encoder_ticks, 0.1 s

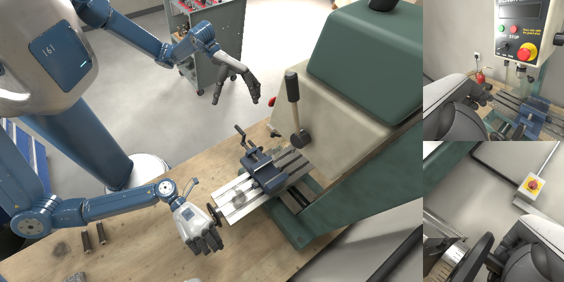R joints 11 29 -31 93 -56 -63 90, 806 -409 139, 62 -43 -66, 54 -37 75, 0, tips 30 62 115, 24 73 173, 9 62 106, -14 57 94, -31 55 84. L joints 31 26 -24 116 32 -77 59, 769 94 371, 15 -56 -81, -98 -17 -7, 136, tips 21 16 175, 30 -149 177, 6 -149 178, -18 -150 173, -40 -147 146. Torso joints 620. Camera 825 -489 921, -16 55 -82, 97 23 -3
2174,2376,1697,3109,1407,1332,3075,0,30,62,115,24,73,173,9,62,106,-14,57,94,-31,55,84,2397,2342,1774,3364,2408,1176,2720,136,21,16,175,30,-149,177,6,-149,178,-18,-150,173,-40,-147,146,620

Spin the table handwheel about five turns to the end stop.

2154,2369,1697,3157,1412,1304,3044,0,30,63,113,20,72,172,8,61,106,-14,57,94,-31,55,84,2396,2343,1775,3367,2407,1176,2721,136,21,15,175,30,-149,177,6,-149,178,-18,-150,173,-40,-147,146,620
